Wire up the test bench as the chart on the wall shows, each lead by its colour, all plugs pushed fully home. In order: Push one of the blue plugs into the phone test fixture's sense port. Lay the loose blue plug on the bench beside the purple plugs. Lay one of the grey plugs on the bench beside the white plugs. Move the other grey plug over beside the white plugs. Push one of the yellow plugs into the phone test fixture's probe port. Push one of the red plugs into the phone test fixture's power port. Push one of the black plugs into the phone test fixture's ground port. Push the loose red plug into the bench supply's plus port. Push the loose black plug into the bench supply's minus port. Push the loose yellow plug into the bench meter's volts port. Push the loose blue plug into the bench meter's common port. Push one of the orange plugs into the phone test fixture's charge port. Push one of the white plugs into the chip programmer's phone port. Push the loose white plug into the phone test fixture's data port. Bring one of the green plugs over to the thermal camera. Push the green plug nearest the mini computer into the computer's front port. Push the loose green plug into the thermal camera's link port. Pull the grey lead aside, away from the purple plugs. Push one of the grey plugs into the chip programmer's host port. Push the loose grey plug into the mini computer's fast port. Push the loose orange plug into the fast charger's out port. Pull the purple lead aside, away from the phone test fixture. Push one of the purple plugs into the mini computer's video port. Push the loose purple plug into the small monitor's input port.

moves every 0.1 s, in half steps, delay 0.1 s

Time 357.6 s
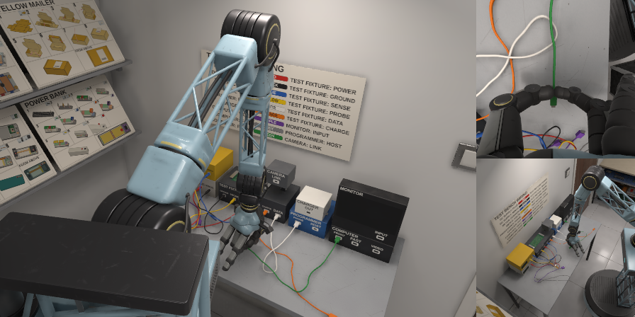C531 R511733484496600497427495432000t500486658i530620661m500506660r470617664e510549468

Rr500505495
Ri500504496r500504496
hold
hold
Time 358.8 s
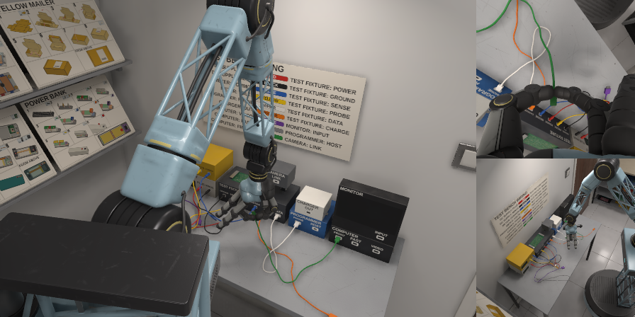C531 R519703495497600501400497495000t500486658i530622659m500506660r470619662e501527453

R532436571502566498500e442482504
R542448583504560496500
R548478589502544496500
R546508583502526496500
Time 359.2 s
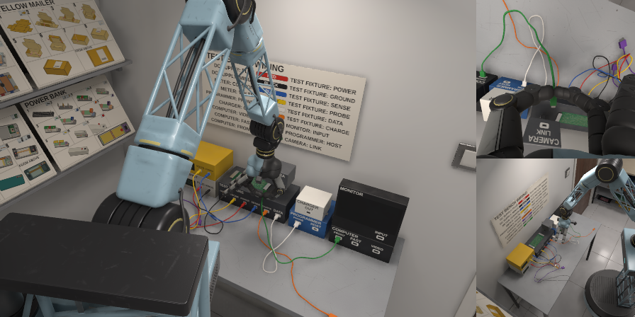C531 R528693513500600503407499538000t500486658i530622659m500506660r470619662e492526456

R534526559502512496500
R521524535
R510514512
hold
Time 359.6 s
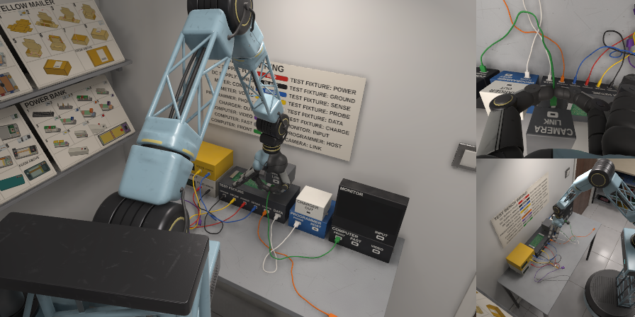C531 R532697520502600504409500541000t500486658i530622659m500506660r470619662e493533462

hold
hold
R498500500
hold
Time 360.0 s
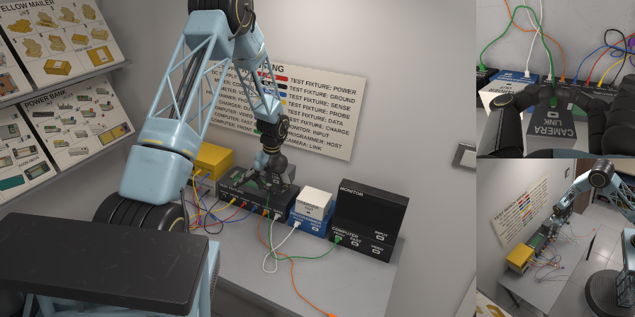C531 R532697520502600504409500541000t500486658i530622659m500506660r470619662e493532462

hold
hold
R504502510500504506500i500502498r500502498
R509502522500506512500
R513504528500506514500r500502498
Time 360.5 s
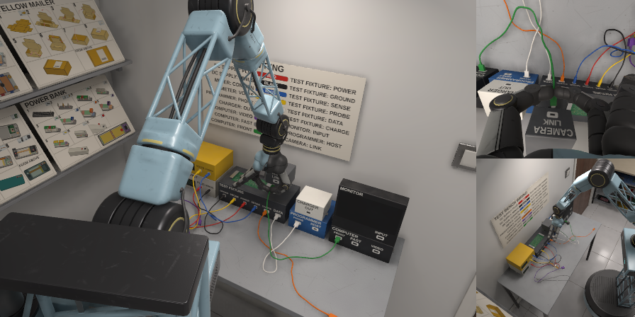C531 R532698522499600504410497543000t500486658i530621660m500506660r470617664e496534463

R511504526500506514500i500502498r500502498
R505506520i500502498r500502498
R504506512i500502498r500502498
R502504508
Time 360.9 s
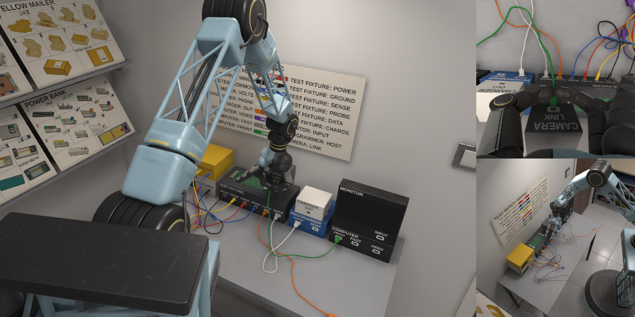C531 R533699525492600503411492545000t500486658i530620661m500506660r470614666e501538464

R504502508i500502498r500502498
R506502510i500502498r500502498
R506500510t500504498i500502498r500502498
R506492510504498498500i500502498r500502498
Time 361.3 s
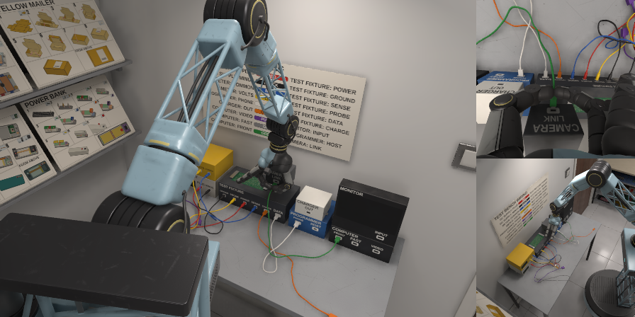C531 R534700526492600503411492545000t500486658i530618663m500506660r470610669e501538464

R504488510508498496500i500502498m500492495r500502498
R504486508510498494500i500502498r500502499
R504486508510496494500
R502486508510496494500
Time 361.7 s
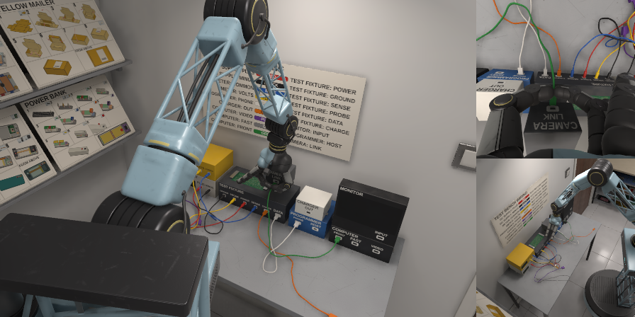C531 R533698526494600508411491544000t500485658i530615666m500506660r470607671e501535461

R502486506512496494500
R504490508514496494500
R506492508514496492500i500502498
R506494510r500502499
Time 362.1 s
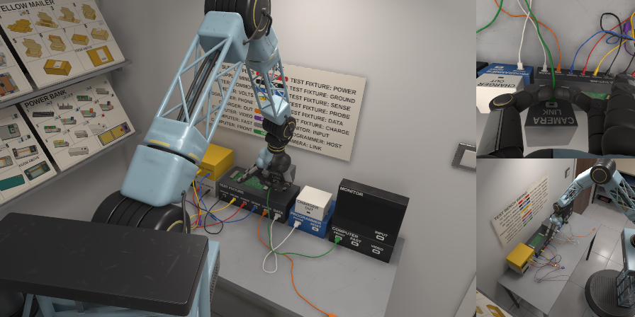C531 R533696526498598517409491541000t500485659i530613666m500506660r470609670e503532457

Rt500503498i500502498
Ri500502498
Ri500502498r500502499
Ri500502498
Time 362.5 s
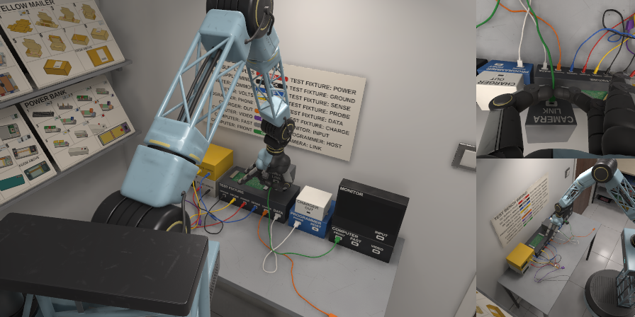C531 R533696526499598518409491541000t500484659i530609670m500506660r470611669e503531457

hold
hold
R504496508
R502498504
R498498498
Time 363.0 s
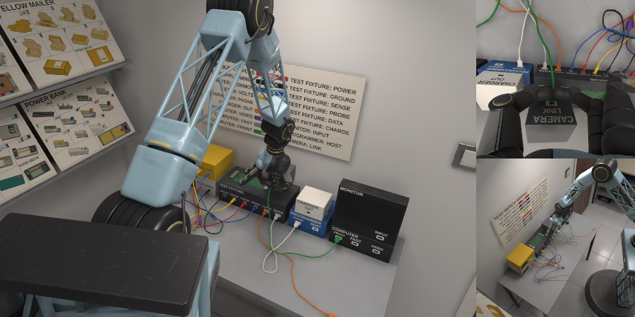C531 R533696526499598518409491541000t500484659i530606672m500506660r470610669e503531457

R496498494
R492500488498500500500i500502499
R490504484494502504500e488500508
R490508484488502506500
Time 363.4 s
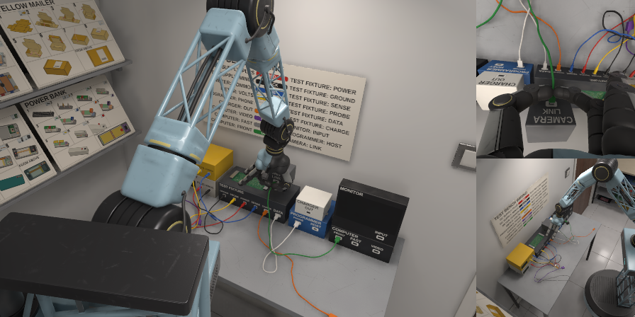C531 R532696524499598518409492541000t500484659i530606672m500506660r470610669e502531457

R492512486482504510500
R494514490480504509500i500502499
R496510492484504508500
hold
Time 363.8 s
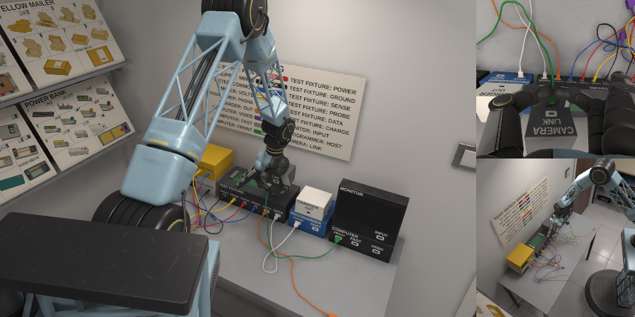C531 R531699521493600505411491545000t500484659i530607671m500506660r470610669e500534461

R500502496496502502500
hold
hold
R498498502
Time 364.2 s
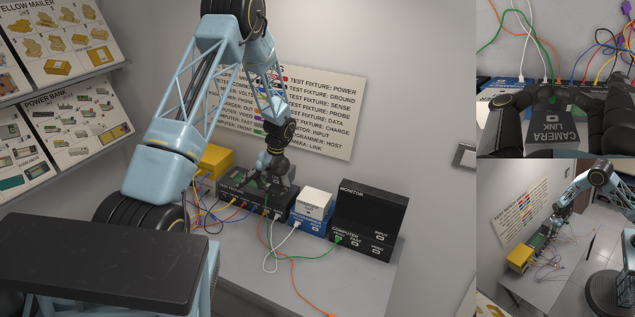C531 R531699520492600503411491546000t500484659i530607671m500506660r470610669e500535462

hold
hold
hold
hold
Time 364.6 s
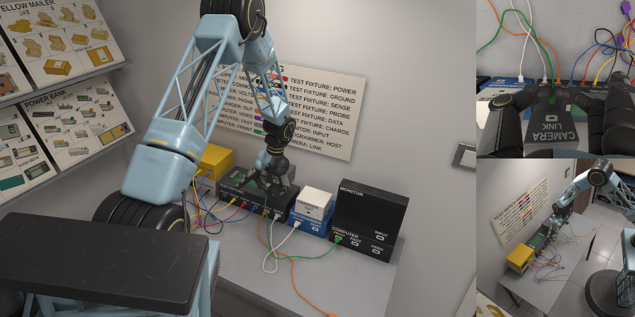C531 R530699521492600504411491545000t500484659i530607671m500506660r470610669e499535462

R504494506i500505497r500505497
R508488512t500503498
R510484516r500504497
R508484516i500505496r500507494
R506484516i500506495r500508493
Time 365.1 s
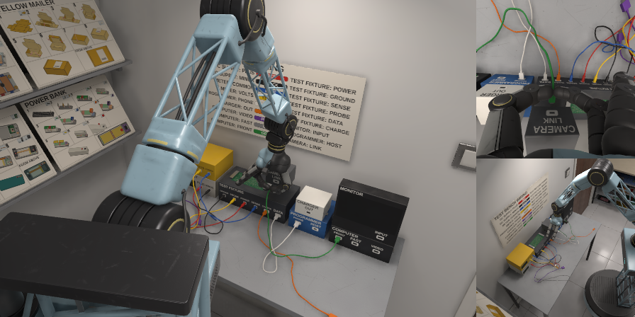C531 R532696523492600503411491545000t500484659i530612668m500505660r470615665e499535462

R508486518t500503499i500507494r500508493
R506494512
R504502508
R504506506
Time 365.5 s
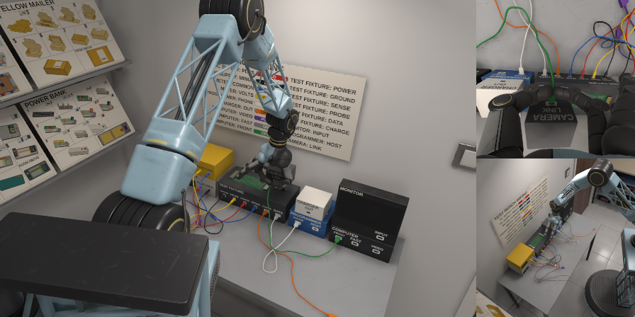C531 R533695526492600503411491546000t500484659i530618662m500505660r470622659e499535463

R504504506
R504500508
R506498510502498500500
R504500508508498498500i500507494r500504497
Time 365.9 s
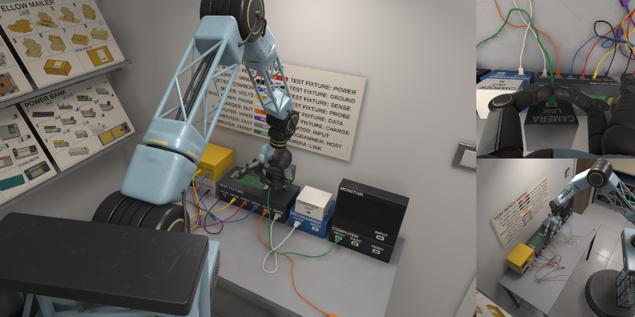C531 R533695526492600503411491546000t500484659i530619662m500505660r470623658e499536463

R504504506514498496500
R502504506516496494500
R502504506516496494500
R502504508516496496500
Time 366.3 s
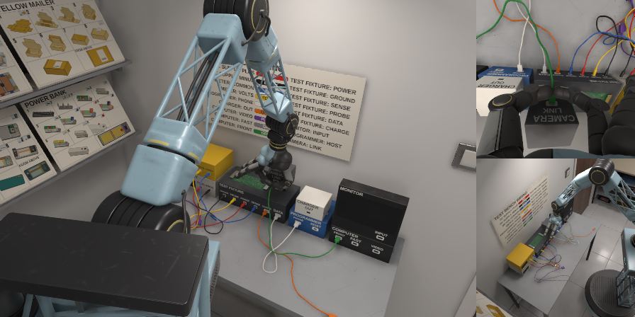C531 R533696526495599513410490543000t500483659i530625656m500505660r470627655e503533459

R504500508516496496500i500501499
hold
hold
R502498510502498500500
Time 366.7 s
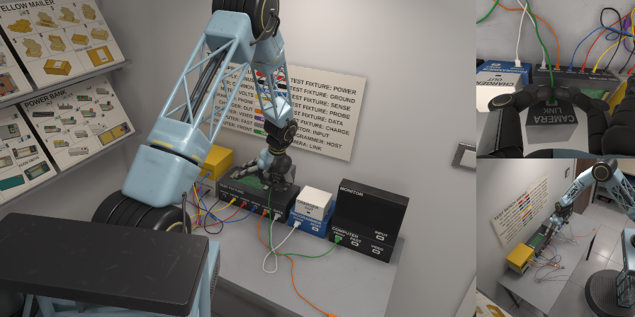C531 R533696526496598520410488541000t500483659i530626655m500505660r470627655e506532456

hold
hold
hold
hold
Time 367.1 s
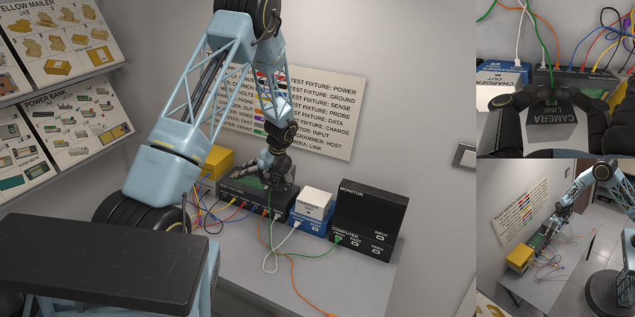C531 R533696526496598520409488541000t500483659i530626655m500505660r470627655e507532455

R502498514
R502498518
R501498520
R505496520
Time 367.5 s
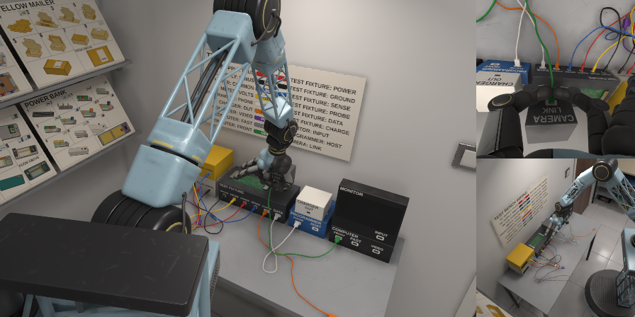C531 R533696527496598520410488541000t500483659i530626655m500504660r470627655e507532456

hold
R504496516
hold
Rt500503499
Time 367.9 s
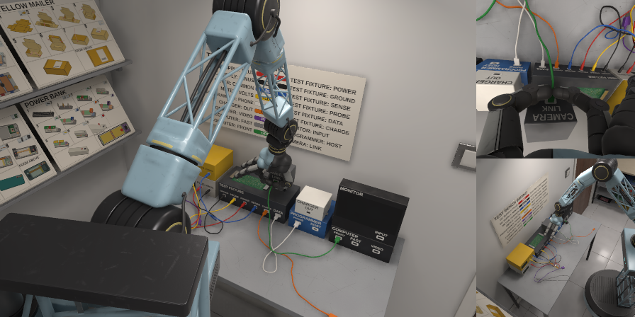C531 R533696527496598520410488541000t500483659i530626655m500504660r470627655e506532456

hold
hold
R502500506
R500502498
R500502496
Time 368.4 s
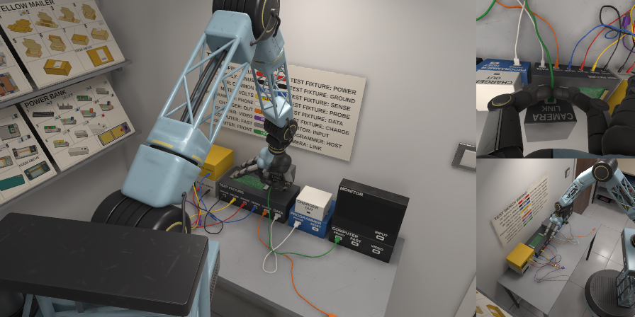C531 R533696527496598521410488541000t500482659i530626655m500504659r470627655e507532455

hold
hold
hold
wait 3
R502500504
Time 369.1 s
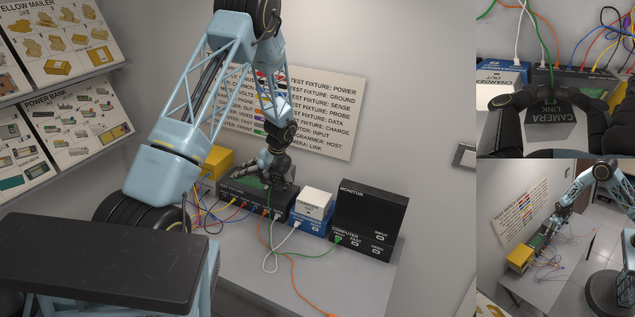C531 R533696527496598521409488540000t500483660i530626655m500504659r470627655e507532455

R504500508
R506498510
R508498512
R508496512
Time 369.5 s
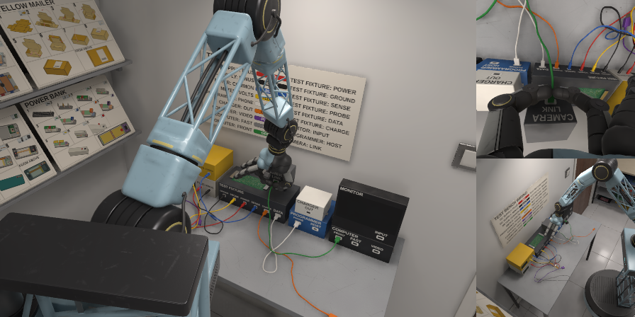C531 R534696527496598520409488540000t500483659i530626655m500504659r470627655e507532456

hold
R508496512
hold
R508500510
R508502512
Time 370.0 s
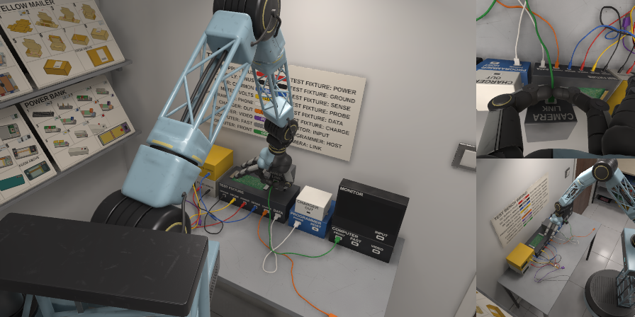C531 R534696527496598520409488541000t500483659i530626655m500504659r470627655e507532456

R506502512
R504500514
R504498514
R504496514
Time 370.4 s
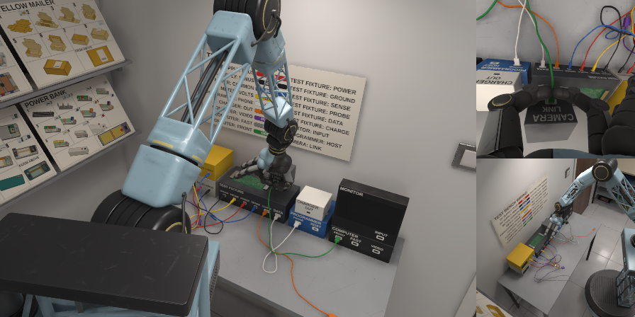C531 R533696527496598520409488541000t500483659i530626655m500504659r470627655e507532456

R506496514
R508498512
hold
hold
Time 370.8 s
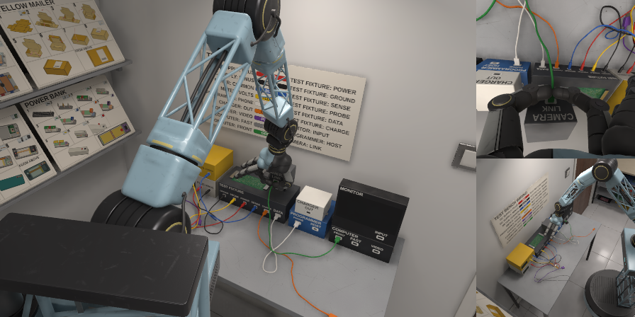C531 R534696527496598520410488541000t500483659i530626655m500504659r470627655e507532456

R504500506e492500504
R500502500e492498502
R500502498e498498500
R500500498e502500500
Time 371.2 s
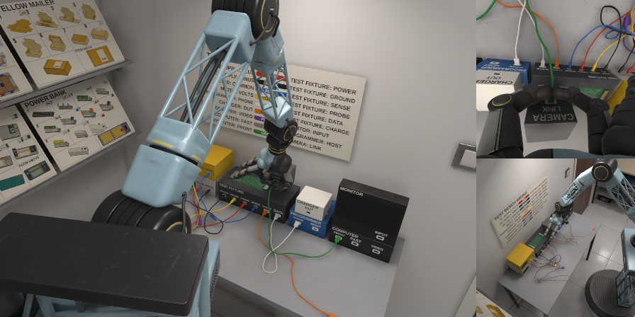C531 R533696527496598521409488540000t500483659i530626655m500504659r470627655e506532456

hold
hold
hold
hold
hold
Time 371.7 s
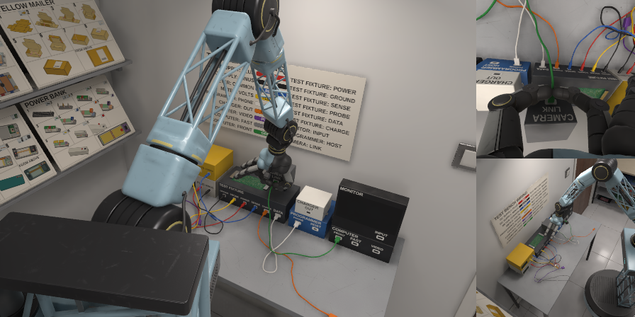C531 R533696527496598521409488540000t500483659i530626655m500504659r470627655e506532456

Rt500504498i500499502m500509501r500498502
Rt500500498m500515501
Rt500495499m500520501
Rt500491500m500513500
Rt500493499m500505500
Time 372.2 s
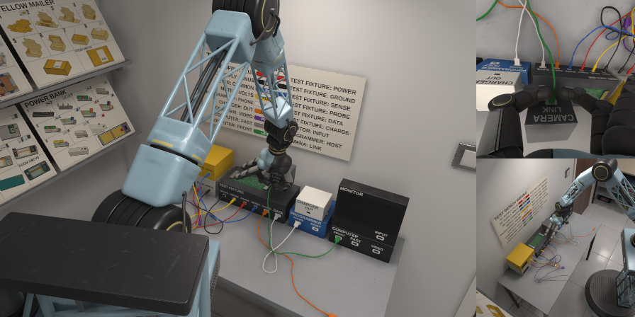C531 R534696527496598521409488540015t500482658i530624657m500520660r470625657e506532456

Rt500496500
hold
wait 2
R498500498
hold
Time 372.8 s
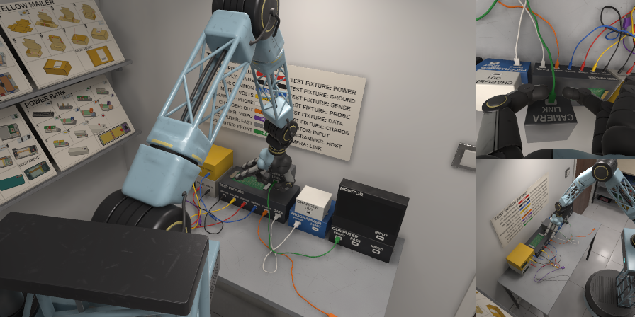C531 R533696527496598521409488540023t500476658i530624658m500522660r470625657e506532456

R498500496
R498496496
R498492496
R494474496
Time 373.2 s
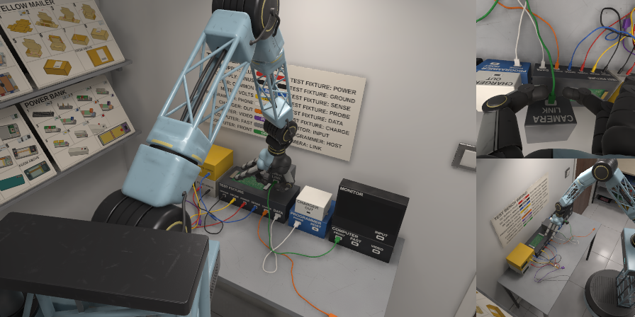C531 R533696526496598521409488540023t500476658i530624658m500522660r470625657e506531455

R488450498498498500500
R460440501498492500500
R414456504496484502500
R380480505494476502500
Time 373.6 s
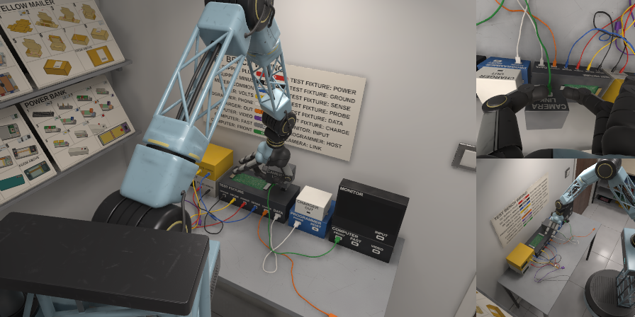C531 R525686526494598519407488535023t500476658i530624658m500522660r470625657e499524451

R368494506492474502500
R366498506492472502500e430492516
R366500506492472502500e428494516
R366500506492472500500
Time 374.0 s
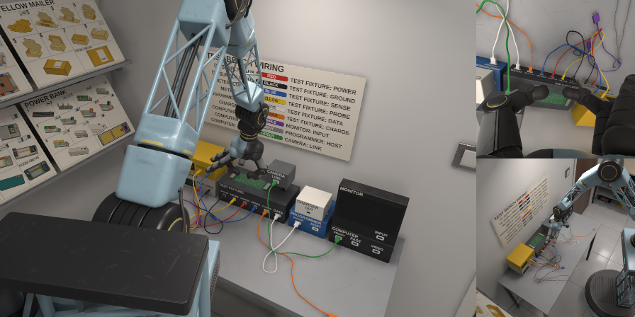C531 R497685527491599513402488517023t500476658i530624658m500522660r470625657e485522454

R366500504492474500500
R368500504494474500500
R366500506494474500500
R366500506492472500500
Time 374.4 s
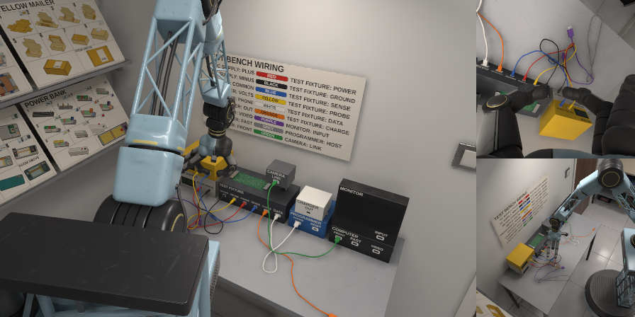C531 R470685527490599506401490499023t500476658i530624658m500522660r470625657e471521456

R366500506492472500500e428508514
R370504505492474500500e428512516
R374510505494476500500e431518518
R400528503496480500500
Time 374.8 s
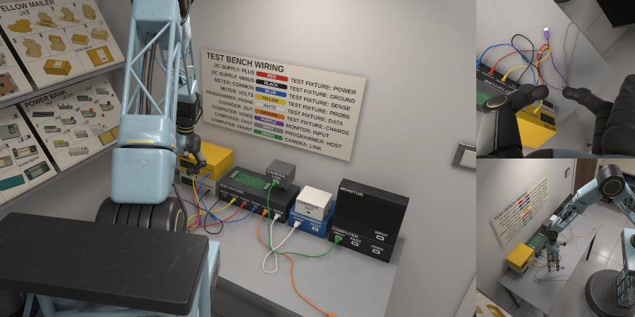C531 R446686528490599500402490483023t500476658i530624658m500522660r470625657e456524460

R440550502498488500500
R474560501498494500500
R494562500
R500558500
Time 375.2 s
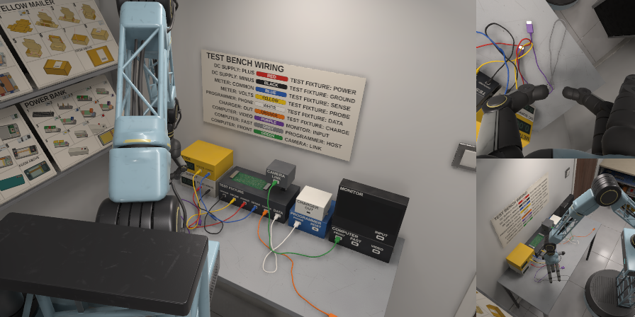C531 R435696528491599497404490475023t500476658i530624658m500522660r470625657e452532467

R502556500
R502556500
R500558500
R500556500
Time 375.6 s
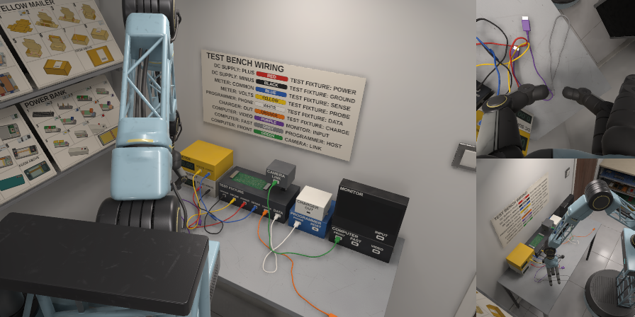C531 R435709528490599497404490475023t500476658i530624658m500522660r470625657e452540473

R500556500e495538528
R502556500e495540528
R500558500e497542526
R500552500
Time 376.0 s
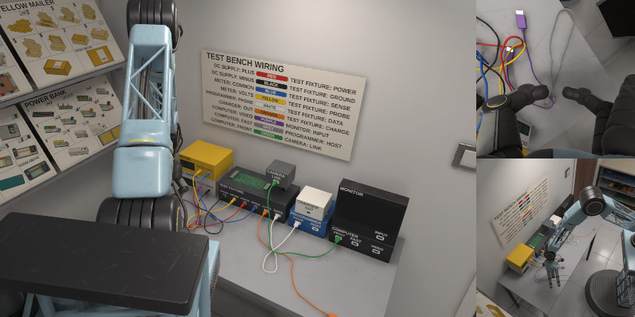C531 R435721529490599497404490475023t500476658i530624658m500522660r470625657e452548479

R500544498
R500526500
R500514500
hold
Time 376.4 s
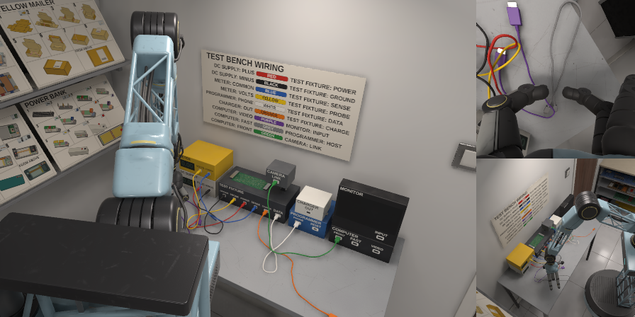C531 R435727528490599497404490475023t500476658i530624658m500522660r470625657e452553482

hold
hold
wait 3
R500526498t500505500m500497500
R500552496500500498500t500503499i500501499m500498499
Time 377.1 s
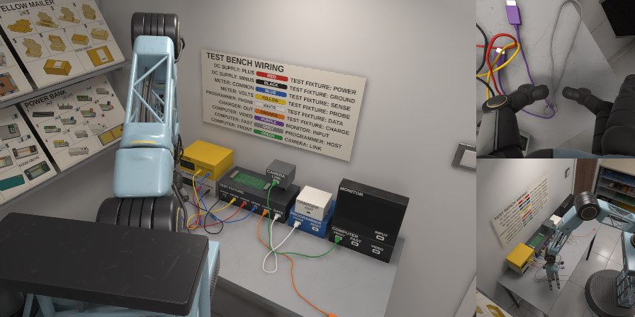C531 R435727528490599497404490475023t500476658i530624658m500522660r470625657e452554482

R500568496t500506497i500498501m500491496r500497502
R500562500502500498500t500502500i500501499m500498500r500500499
R502546498t500501499i500502498m500497499r500500499
R502528500t500506498i500501499m500491497r500496504
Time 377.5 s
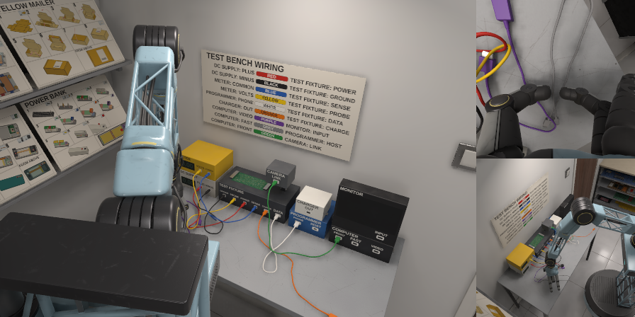C531 R435741528491600497404491475013t500481657i530621661m500517659r470623658e451564487

R500516500t500499501i500504496m500501501r500502499
R500512498t500503499i500502498m500496499r500498502
Rt500498502i500505496m500505503r500502498
Rt500497503
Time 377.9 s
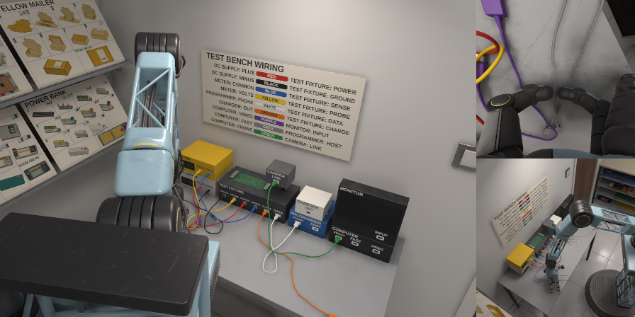C531 R435743528492600498404491475007t500484655i530620661m500513658r470622659e451566488

hold
Rt500496504i500504496
Rt500495504r500501499
Ri500503497
Rt500494504i500504496
